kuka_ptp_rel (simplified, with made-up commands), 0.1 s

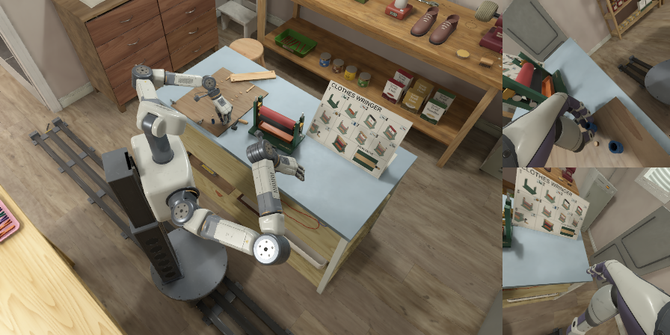R joints 111 52 -76 124 -99 102 -102, 462 -193 1151, 0 0 -100, 99 -17 0, 96, tips 15 -12 123, 21 106 124, 4 106 125, -13 107 122, -28 104 102. L joints 73 94 -88 106 121 -55 -67, 405 416 878, 0 0 -100, -43 90 0, 8, tips 15 -35 123, 24 -58 125, 6 -57 125, -10 -41 57, -21 -40 53. Torso joints 656. Base. Camera 55 -871 2293, 21 54 -81, 93 -37 0

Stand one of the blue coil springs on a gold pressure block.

R: PTP_REL {A1 0.01, A2 0.05, A3 0.02, A4 0.05, A5 0.02, A6 0.00, A7 0.00}
L: PTP_REL {A1 0.58, A2 0.33, A3 1.00, A4 0.35, A5 -0.13, A6 -1.27, A7 0.97}
L: GRIP(0.0)
L: SET_thumb({thumb_x 0.2, thumb_y 1.7, thumb_z 0.9})
L: SET_middle({middle_x -0.3, middle_y -1.0, middle_z 0.8})
L: SET_little({little_x -0.5, little_y -1.0, little_z -0.7})
